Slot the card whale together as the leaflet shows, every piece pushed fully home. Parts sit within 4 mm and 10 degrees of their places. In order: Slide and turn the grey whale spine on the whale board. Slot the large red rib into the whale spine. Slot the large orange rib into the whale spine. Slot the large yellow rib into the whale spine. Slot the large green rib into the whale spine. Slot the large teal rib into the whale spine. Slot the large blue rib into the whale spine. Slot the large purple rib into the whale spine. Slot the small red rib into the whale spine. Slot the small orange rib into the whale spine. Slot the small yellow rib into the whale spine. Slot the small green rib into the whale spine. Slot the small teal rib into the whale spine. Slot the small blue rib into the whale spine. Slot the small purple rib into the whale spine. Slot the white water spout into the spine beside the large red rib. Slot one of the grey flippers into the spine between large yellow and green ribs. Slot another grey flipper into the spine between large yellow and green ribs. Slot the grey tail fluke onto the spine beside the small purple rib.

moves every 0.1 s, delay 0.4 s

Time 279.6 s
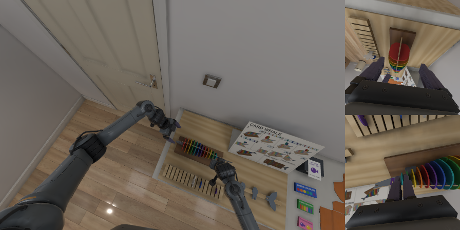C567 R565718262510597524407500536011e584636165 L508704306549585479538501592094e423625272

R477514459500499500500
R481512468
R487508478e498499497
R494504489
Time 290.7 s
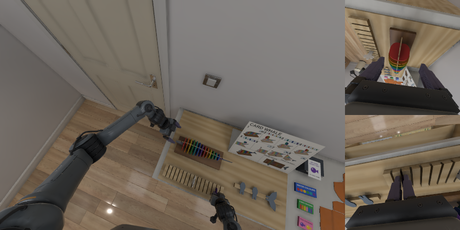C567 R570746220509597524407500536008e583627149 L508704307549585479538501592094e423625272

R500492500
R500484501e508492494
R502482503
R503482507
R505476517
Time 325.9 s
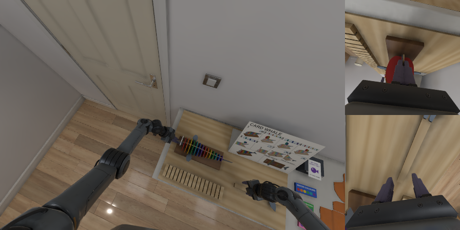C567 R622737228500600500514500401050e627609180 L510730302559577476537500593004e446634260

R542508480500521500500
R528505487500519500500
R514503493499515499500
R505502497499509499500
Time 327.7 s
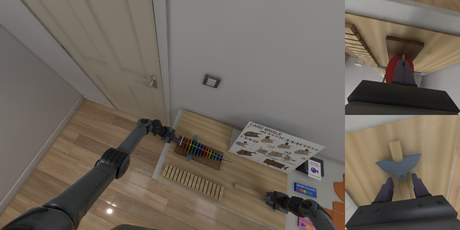C567 R654748214500600500464500407050e622618185 L510730302559577476537500593004e446635260

hold
R500500500500500500460
R500500500500500500460
R500500500500500500460
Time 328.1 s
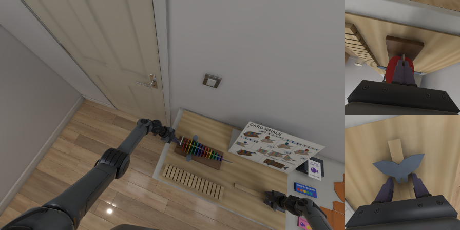C567 R654751214500600500465500407050e621620187 L510730302559577476537500593004e446635260

hold
R500500500500500500462
hold
hold
hold
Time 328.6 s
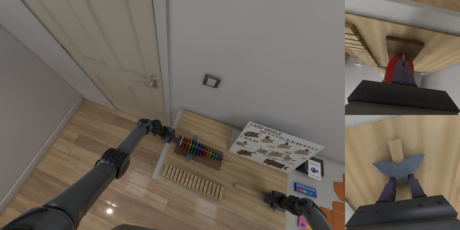C567 R654751215500600500465500407030e621620187 L510730302559577476537500593004e446635260

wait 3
R500491499
R498481501
R491476509
R480476520
R471479528
R466482533
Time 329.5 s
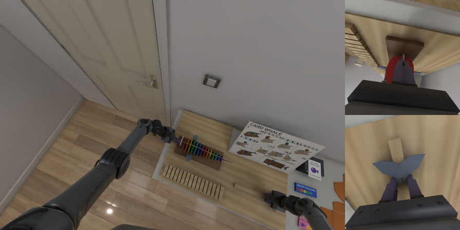C567 R654748215500600500464500407030e623616183 L510730302559577476537500593004e446634260

R463486537500501500500
R462488537
R461490537
R462491537
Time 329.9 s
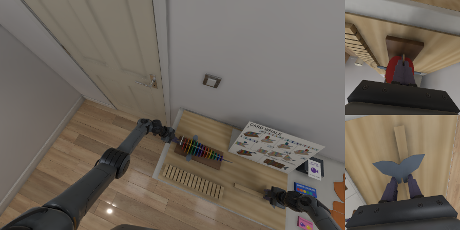C567 R644738224500600500465500407030e627611180 L510730302559577476537500593004e446634260

R462492538e487520515
R463492538
R462493537
R464494536
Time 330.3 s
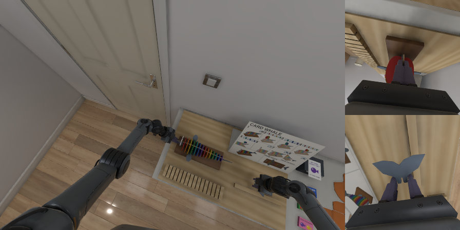C567 R627733241500600500464500407030e624615185 L510730302559577476537500593004e446634260

R470496529
R479497521
R489499510
hold
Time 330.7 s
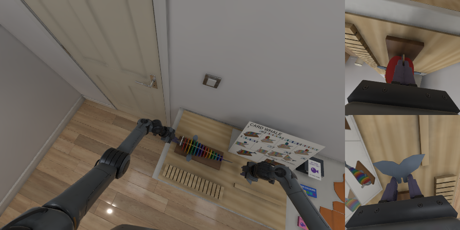C567 R610730258500600500464500407030e618624193 L510730302559577476537500593004e446634260

hold
hold
hold
hold
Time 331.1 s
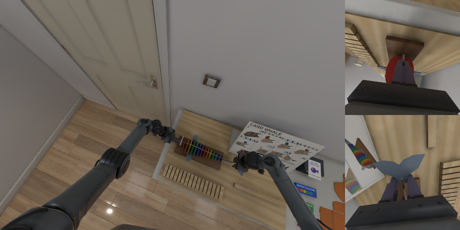C567 R602729265500600500464500407030e615627198 L510730302559577476537500593004e446634260

hold
R497500501
R495500502500499500500
R493500503
R493500503
R492500503
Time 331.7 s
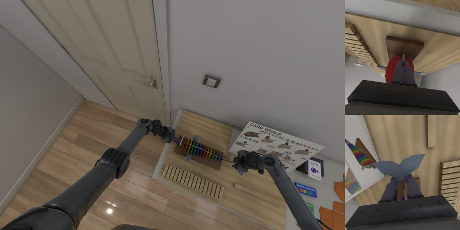C567 R602729265500600500464500407030e614627198 L510730302559577476537500593004e446634260

R492500503
R491500504
R490500504
R490500503
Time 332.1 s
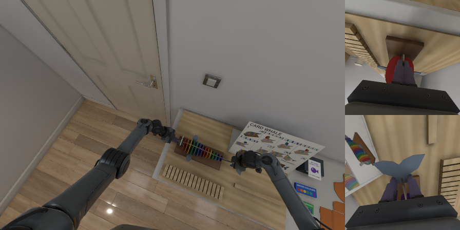C567 R598729267500600500465500406030e613628199 L510730302559577476537500593004e446634260

R491500503
R493500503
R495500502500500500514
hold
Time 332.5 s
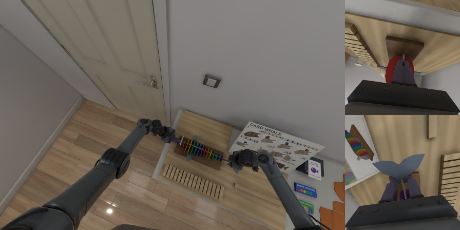C567 R594729268500600500465500406030e611630200 L510730302559577476537500593004e446634260

hold
R499500500
hold
hold
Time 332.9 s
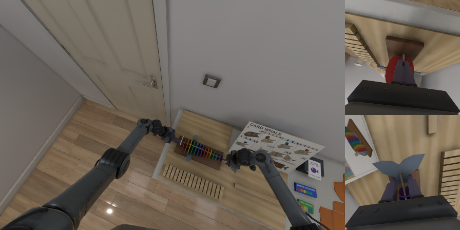C567 R592729269500600500465500406035e610631201 L510730302559577476537500593004e446634260

L500500499499501500518
hold
hold
hold
L500499500500500500500
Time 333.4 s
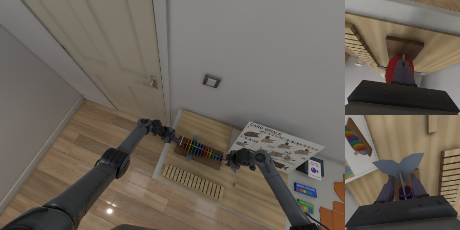C567 R592729269500600500465500406044e610631201 L510730302559577476537500593004e446634261

hold
R500495500 L497497501
R500485500 L493491503
R503476498501500499540 L488485505501500500540
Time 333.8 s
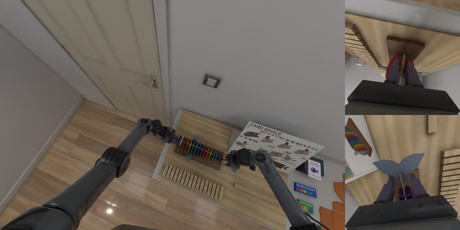C567 R592729269500600500465500406044e610631201 L510730301559577476537500593022e446634261

R507472493502500497540 L483481504501500500540
R515471485504500494540 L482480504505500501540
R524472479507501490540 L483483503510499502540e484518464
R529474474508501488532 L485485500514499503540
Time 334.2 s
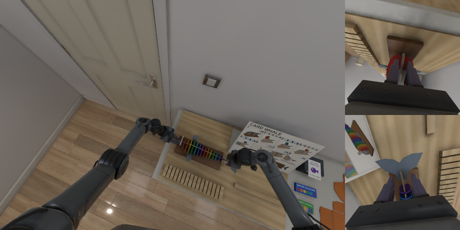C567 R592723269501600501465501406044e612629200 L507727303559577476537500593022e443636258

R528475473508501487500 L484485499515499503540
R522479480507501490500 L486486501513499503538
R514487487505501494500e513475485 L489490501510499502500
R507493495503500497500 L495494501506500501500
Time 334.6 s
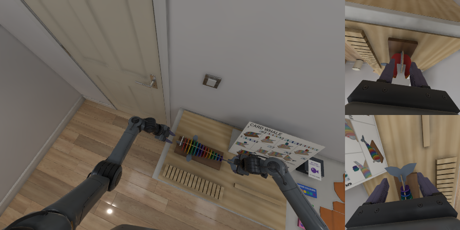C567 R597717263515598510466515407091e618626190 L494726305557582488536488593056e431650246

R501498498 L497498500503500500500
R501500500
hold
hold
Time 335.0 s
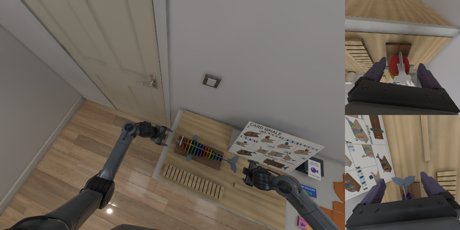C567 R608703254525595518466526410094e629606179 L495714304554584501537476590094e430646234

hold
hold
hold
hold
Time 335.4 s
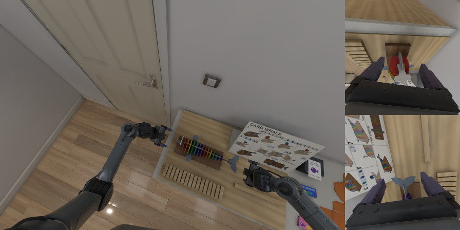C567 R609703254525595518466526409094e629606179 L495714304554584502536474590094e430646233

hold
hold
hold
hold
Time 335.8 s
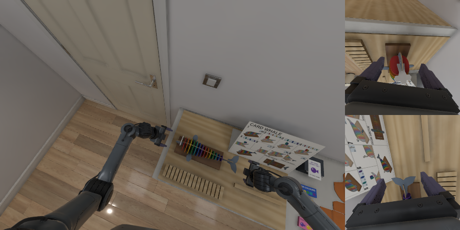C567 R609703254525595518466526409094e629606179 L495714304554584502536474590094e430646233

hold
hold
hold
hold
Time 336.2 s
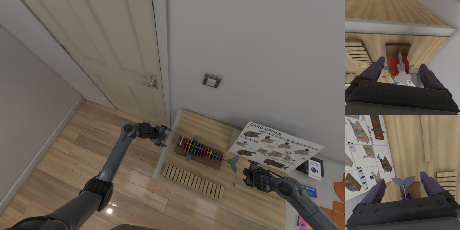C567 R609703254525595518466526409094e629606179 L495714304554584502536474590094e430646233

done
